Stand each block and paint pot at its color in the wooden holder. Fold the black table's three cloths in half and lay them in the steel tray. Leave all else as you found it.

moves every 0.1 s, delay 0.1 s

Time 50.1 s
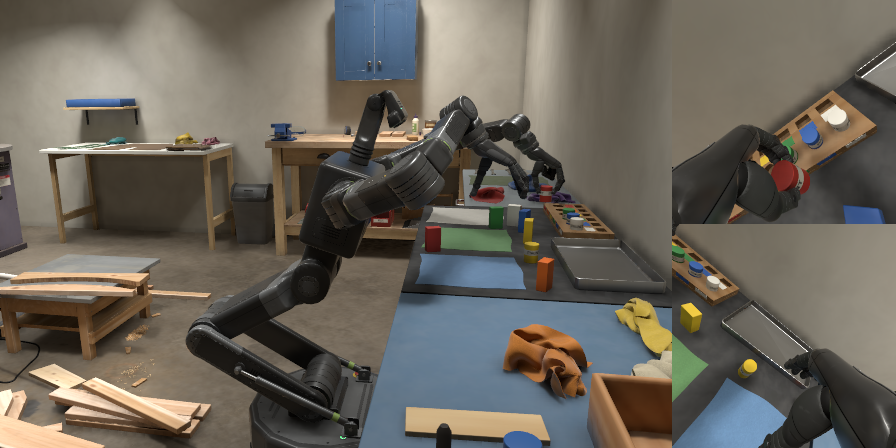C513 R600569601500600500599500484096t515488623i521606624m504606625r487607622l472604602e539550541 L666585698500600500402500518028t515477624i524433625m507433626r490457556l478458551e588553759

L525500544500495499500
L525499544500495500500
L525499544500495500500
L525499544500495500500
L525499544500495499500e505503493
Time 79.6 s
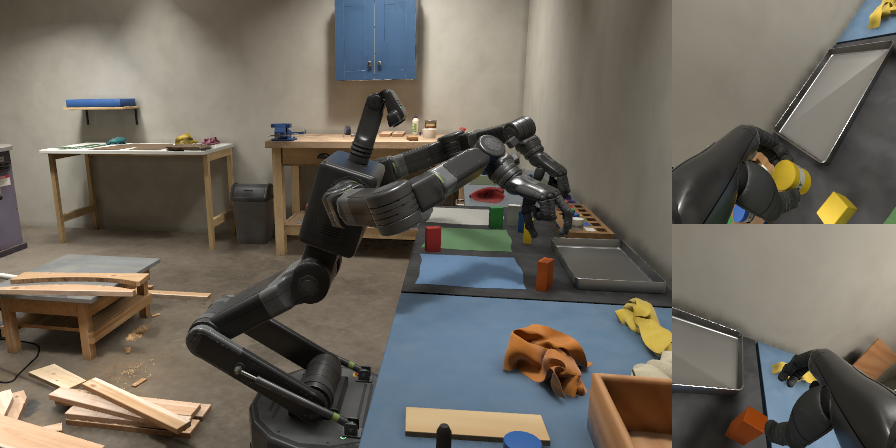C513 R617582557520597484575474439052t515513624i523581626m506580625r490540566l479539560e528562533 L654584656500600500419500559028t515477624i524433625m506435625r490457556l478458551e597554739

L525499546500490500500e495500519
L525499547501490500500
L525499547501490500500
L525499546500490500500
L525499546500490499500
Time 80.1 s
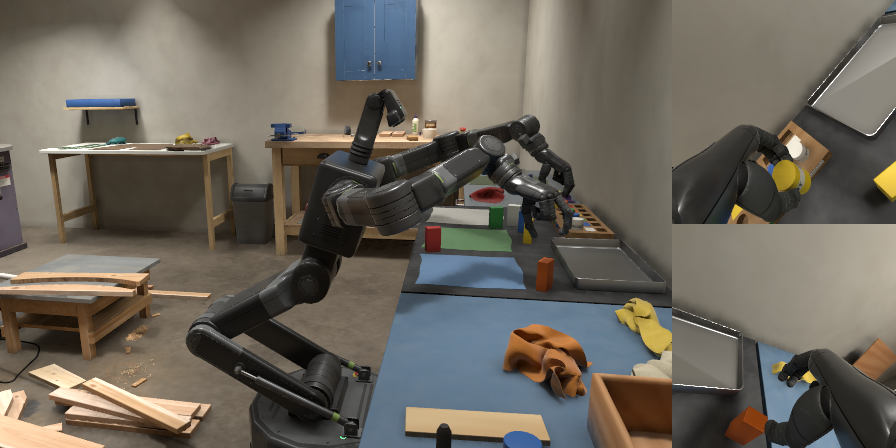C513 R617582557520597484575474439052t515513624i523581626m506580625r490540566l479539560e528562533 L666585678500600500411500545028t515477624i524433625m506435625r490457556l478458551e594555747

L525500547500490499500
L524500546500490500500e498503508
L525500547500490500500e498501506
L525499546500490500500e499501503
L525500545500490499500e500502501
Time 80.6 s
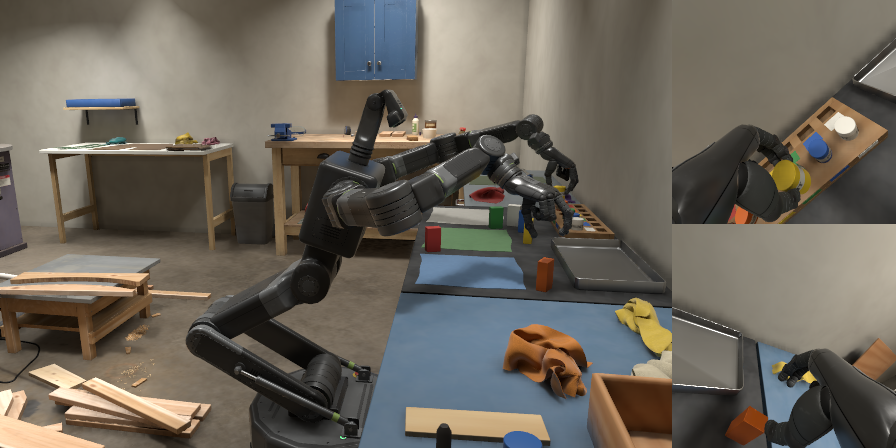C513 R617582557520597484575474439052t515513624i523581626m506580625r490540566l479539560e528563533 L677585698500600500405500531028t515477624i524433625m506435625r490457556l478458551e593556752

L524506543500490500500
L522513537501491500500
L517524524501493500500
L512528512500495499500
L506524504500497499500
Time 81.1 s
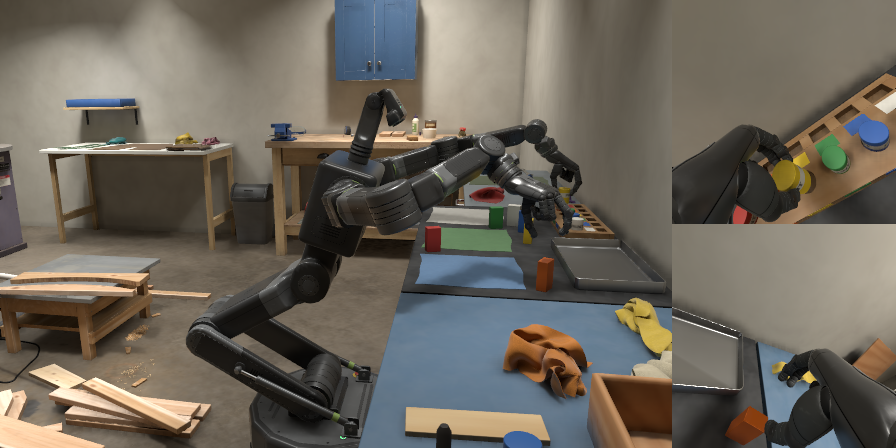C513 R617582557520597484575474439052t515513624i523581626m506580625r490540566l479539560e528562533 L687592714499600500402499517028t515477624i524433625m506435625r490457556l478458551e594559752

L502514502
L500505501
hold
hold
hold
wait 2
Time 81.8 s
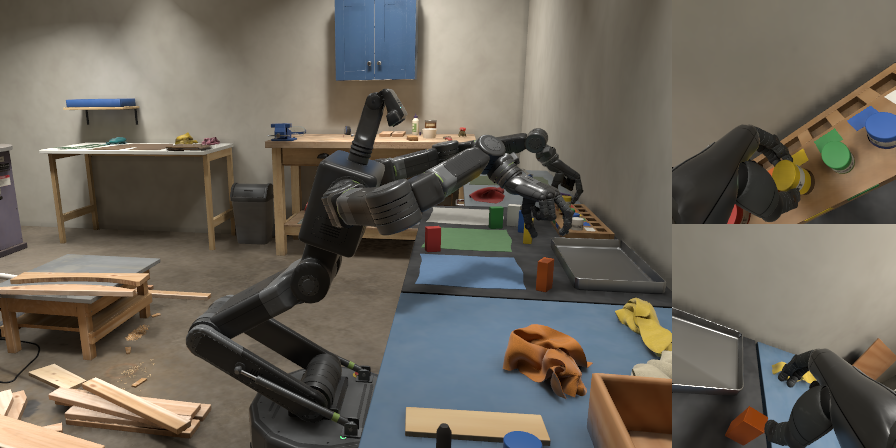C513 R617582557520597484575474439052t515513624i523581626m506580625r490540566l479539560e528562533 L689597715500600500401500515028t515477624i524433625m506435625r490457556l478458551e594563752

L498498499
hold
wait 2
L499500500
L499501501
L500503501500500499500
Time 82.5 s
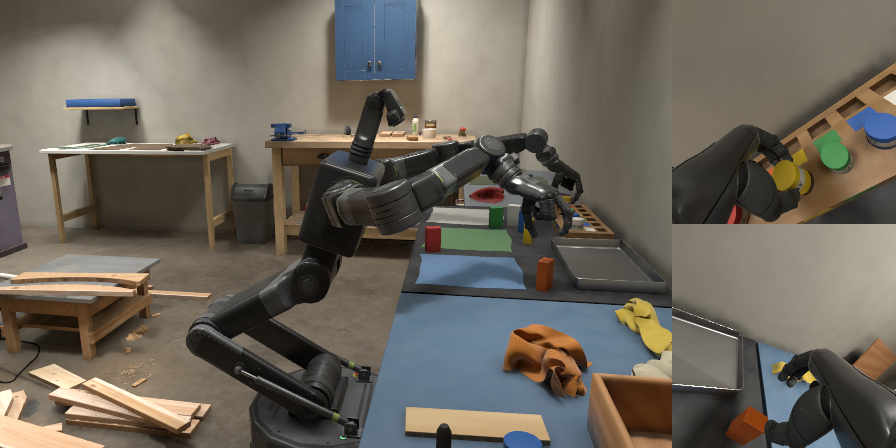C513 R617582557520597484575474439052t515513624i523581626m506580625r490540566l479539560e528562533 L688597715500600500401500516028t515477624i524433625m506435625r490457556l478458551e594563752

L500503501
L499503501
L499502500
L499503500
L499503500
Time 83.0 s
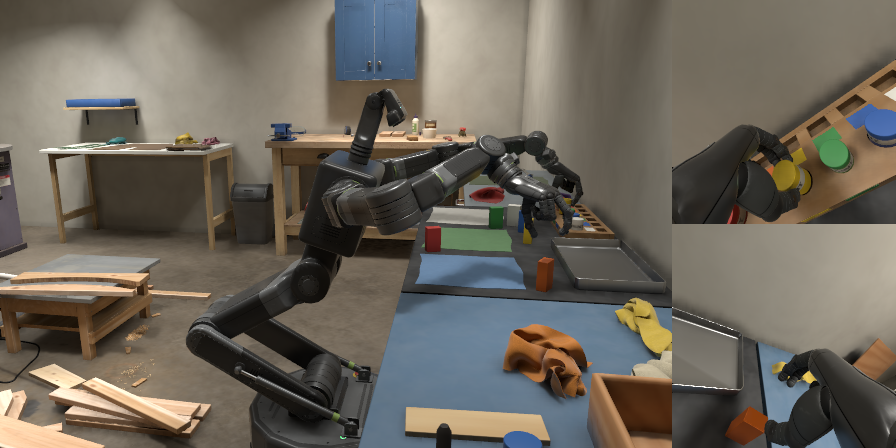C513 R617582557520597484575474439052t515513624i523581626m506580625r490540566l479539560e528562533 L689599715501600500401501515028t515477624i524433625m506435625r490457556l478458551e594564753

L498504500
L499504501
L499504501
L499504501
L499504500
